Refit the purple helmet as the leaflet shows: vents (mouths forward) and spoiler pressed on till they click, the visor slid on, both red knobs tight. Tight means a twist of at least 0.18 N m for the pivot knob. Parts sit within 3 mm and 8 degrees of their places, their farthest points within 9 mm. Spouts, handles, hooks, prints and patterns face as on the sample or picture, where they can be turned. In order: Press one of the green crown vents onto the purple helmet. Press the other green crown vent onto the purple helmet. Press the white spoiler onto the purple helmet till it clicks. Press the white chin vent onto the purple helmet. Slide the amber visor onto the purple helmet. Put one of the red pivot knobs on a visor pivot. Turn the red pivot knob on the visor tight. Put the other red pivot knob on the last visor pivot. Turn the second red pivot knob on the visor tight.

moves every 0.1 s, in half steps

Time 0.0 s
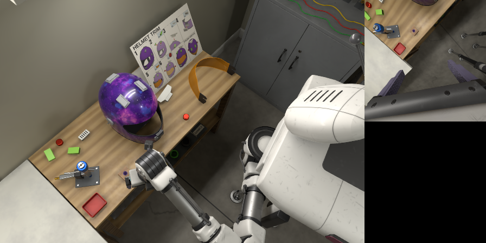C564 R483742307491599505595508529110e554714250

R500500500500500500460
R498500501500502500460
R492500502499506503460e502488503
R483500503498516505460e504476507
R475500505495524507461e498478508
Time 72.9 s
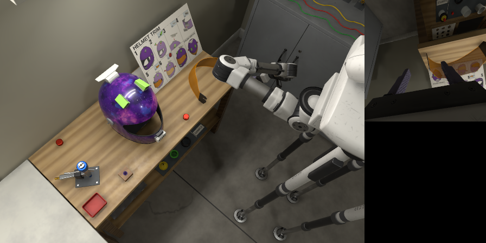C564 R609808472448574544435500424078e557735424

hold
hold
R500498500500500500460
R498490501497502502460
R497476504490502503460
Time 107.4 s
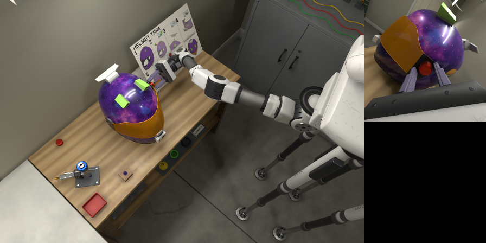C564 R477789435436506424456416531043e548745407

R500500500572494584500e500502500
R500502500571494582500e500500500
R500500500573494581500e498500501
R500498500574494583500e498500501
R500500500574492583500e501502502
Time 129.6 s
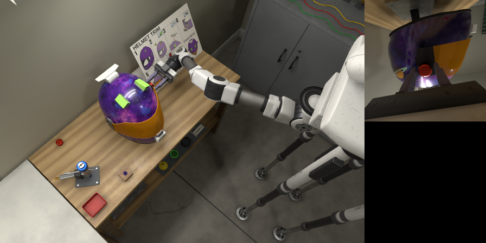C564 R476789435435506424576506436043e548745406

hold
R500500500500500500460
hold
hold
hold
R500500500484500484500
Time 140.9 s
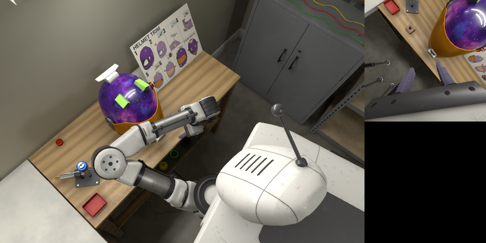C564 R507759362460591506464478591054e457700310

B516547500
B516547500
B516546500
B516546500
B515545500
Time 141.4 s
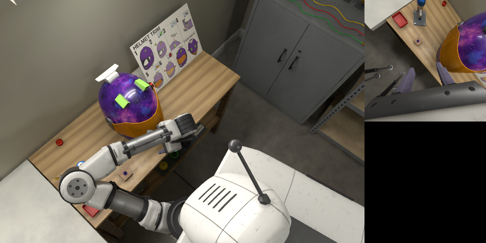C564 R487759346460591506464478591054e438700294

B515544500
B514542500
B514541500
B514540500
B513539500
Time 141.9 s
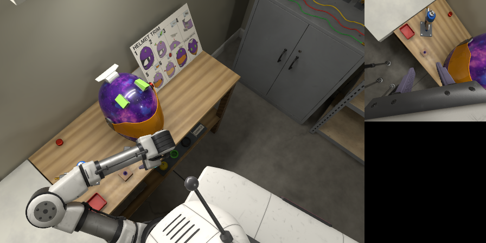C564 R470759331460591506464478591054e420700279

B512537500
B512535500
B512534500
B511532500
B510530500
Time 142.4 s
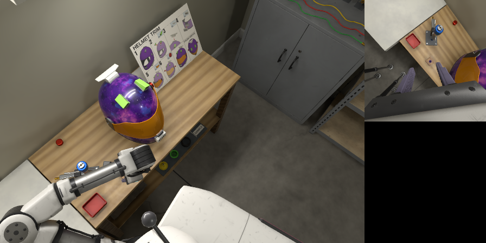C564 R456759318460591506464478591054e406700266

R502500499 B509528500
B509527500
B508525500
B508522500
B507520500
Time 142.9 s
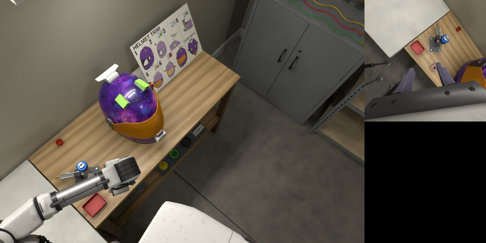C564 R446759309460591506464478591054e395700257

B506518500
B505515500
B504513500
B504511500
B503509500
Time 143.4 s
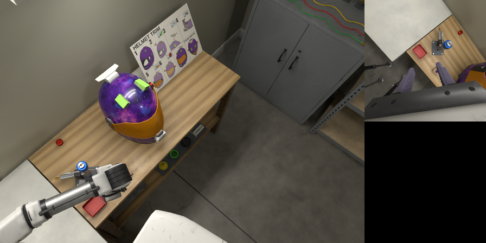C564 R440759304460591506464478591054e389700251

B502506500
B501504500
hold
hold
hold
R496502505502496499500
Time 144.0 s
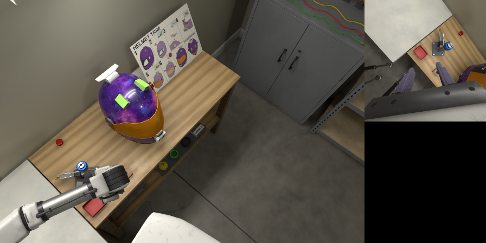C564 R439759303460591506464478591054e388700250

R491506509503492498500
R482512517506484494500
R473516526510478492500
R463520537512472489500
R456524545514468488500
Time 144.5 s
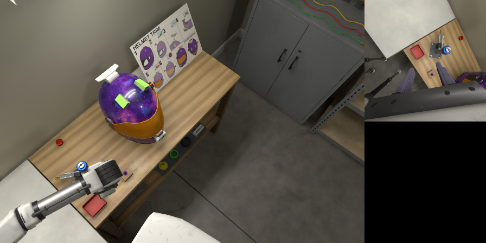C564 R434762309464593506450475583054e385703248

R449530552514466488500e486528487
R442532560514466488500e489526492
R436534566512468489500
R432536568512468489500
R431540568512468489500
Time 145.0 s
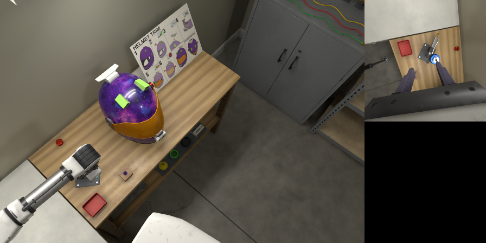C564 R418771324472596507425473561054e382712247

R429540569510468490500e492538514
R430542571510470490500e496536521
R431544573510470490500e498536524
R430548571509470491500
R432550570509470491500
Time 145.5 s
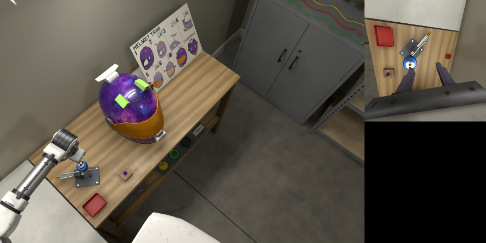C564 R400782342479597508409477535054e381722252

R433552569509470491500
R432554568508470489500e507544542
R434558567508470489500e511540544
R438562565508470489500
R443568562506468490500
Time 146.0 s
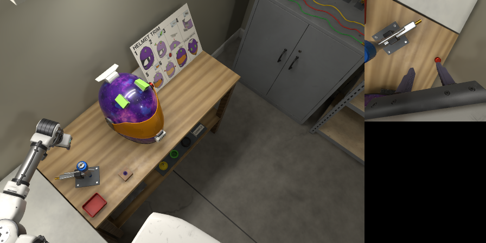C564 R382797358486599509401485508054e382734263

R446572560506468490500
R451578555505468488500
R456582548507466487500e530552550
R462580539505468488500e533544550
R471572534504472491500
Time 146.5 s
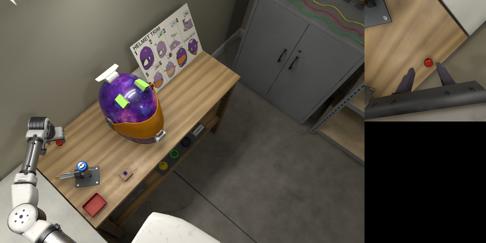C564 R369817371494599510403496478054e390748277

R482552526503480494500
R491532517503486496500
R495514507
R499506503502498499500
hold
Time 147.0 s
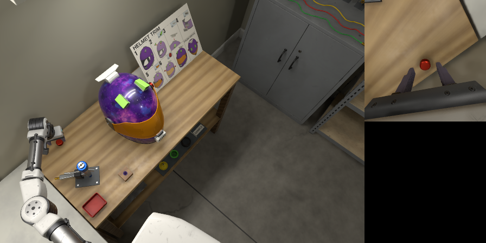C564 R366825375496599511405500468054e394753283

hold
hold
hold
hold
R499508510
R498518517
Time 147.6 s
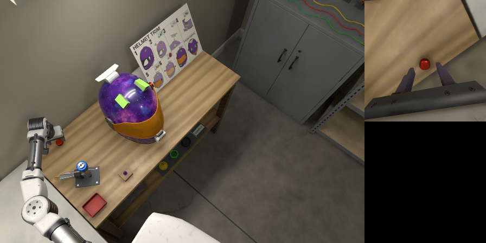C564 R366826376496599512405500468054e395753283

R501528513
R500530504
R500526500
R500520500
R500516500
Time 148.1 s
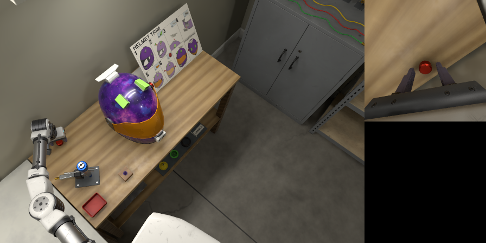C564 R366832377496599512405500468054e398757287

R500510500
hold
hold
R500500500498500501460
R500500500498500501460
R500500500500500500460
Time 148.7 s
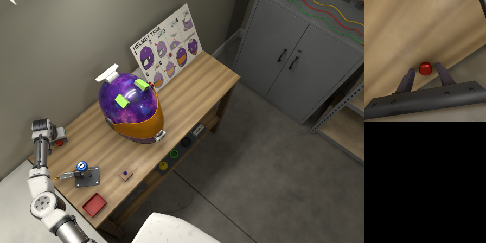C564 R366833377496599511405499468054e399757287

hold
R500500500500500500460
R500500500500500500465
hold
hold
R500496500
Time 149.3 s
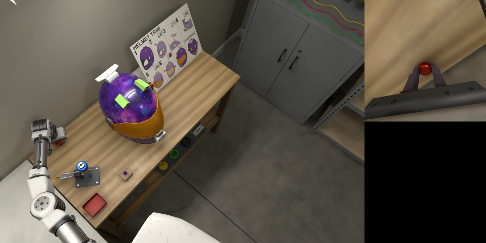C564 R366833377496599511405500468031e399757287

R500488500
R498472501
R500458500
R500456500
R500466500
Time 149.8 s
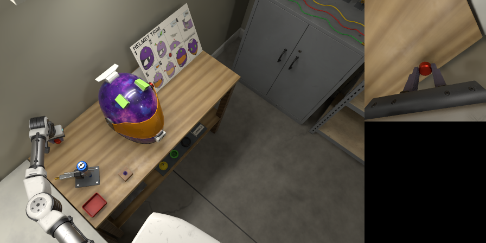C564 R366826377496599511405499468031e397754286

R501480502e497480499
Re499486503
R500496500
hold
hold
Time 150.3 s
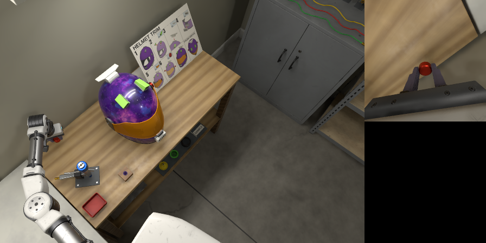C564 R366823377496599511405500468031e396751286

R503498501501504502500
R506496503503508505500
R513490507506516510500
R518486508511522515500
R521482509514526517500
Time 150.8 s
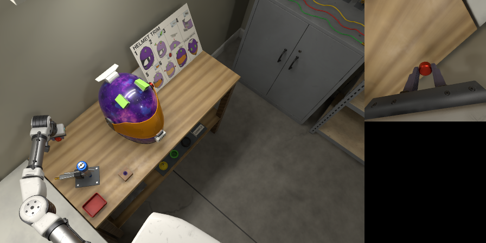C564 R369821378490598516403494477031e393750282

R521480509515528519500
R517482509516530521500
R514484508518530520500
R511486508520528519500
R508486507520528519500
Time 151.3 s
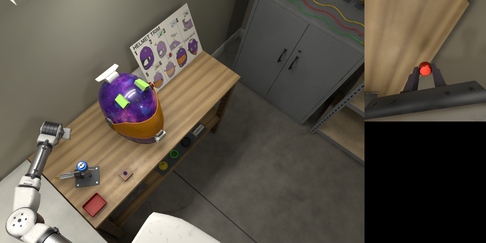C564 R373817380480592534402478501031e387749271

R508486507520528519500
R508486507520528519500e482496460
R508488507521528518500e483496461
R506488506521528518500
R507490505520530519500
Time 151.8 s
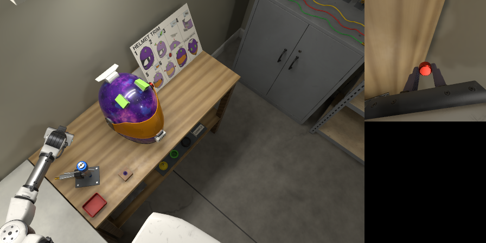C564 R375814382476580555410460519031e382748262

R510488506520530519500
R512490505520530519500
R512490505520528519500
R512490505520528519500
R513488502520530519500
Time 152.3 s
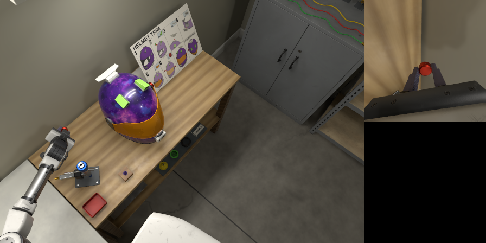C564 R378811383481565573426442532031e380752253

R517488502520530519500
R517488502520528519500
R520488503519530517500
R518488499518530520500
R522486499518530520500
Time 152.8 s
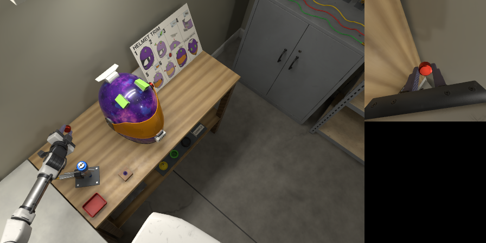C564 R382808384493550587447425539031e379755247

R524488498518528520500
R525486500518528520500
R526486497518528520500
R528486496518530520500
R529488495518530520500
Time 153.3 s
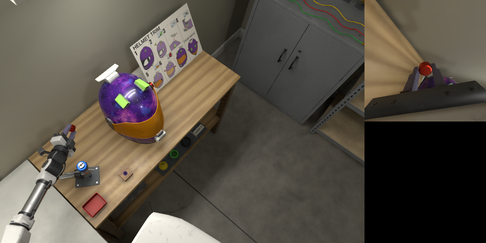C564 R389805383508535593472411536031e379756243

R531486494518530520500
R531486494518528520500
R533486493518528520500
R535486492518528520500
R535486492517530523500
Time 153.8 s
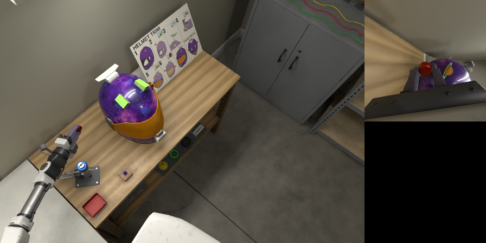C564 R397801382527524593497403526031e378756242

R535486492517530523500
R537486493518528520500
R538486490518528520500
R538486490518530520500
R538486490518530520500
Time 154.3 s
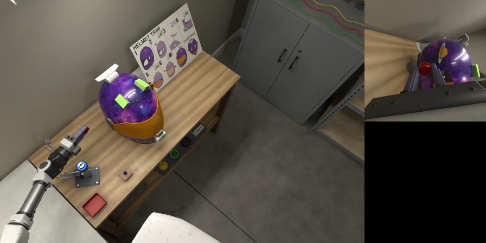C564 R407797380547517587520402508031e379755245

R538486490518530520500
R540484489518528520500
R540484489520528519500
R540484489519530517500
R541484491517530518500
